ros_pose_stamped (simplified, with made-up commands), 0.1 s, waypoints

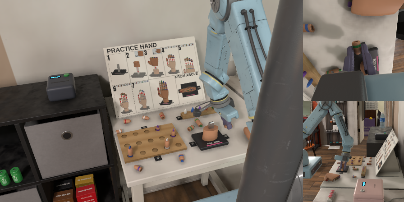R 444 -110 45, -15 -28 -95, -99 3 15, 16. Base. Camera -216 359 608, 83 -23 -51, -28 -96 -3
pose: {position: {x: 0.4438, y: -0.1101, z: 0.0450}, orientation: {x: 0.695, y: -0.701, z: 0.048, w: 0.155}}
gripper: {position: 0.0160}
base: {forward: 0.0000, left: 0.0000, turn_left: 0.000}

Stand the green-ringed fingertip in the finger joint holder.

pose: {position: {x: 0.4469, y: -0.0680, z: 0.1046}, orientation: {x: 0.807, y: -0.552, z: 0.054, w: 0.202}}
gripper: {position: 0.0098}
base: {forward: 0.0000, left: 0.0005, turn_left: 0.000}
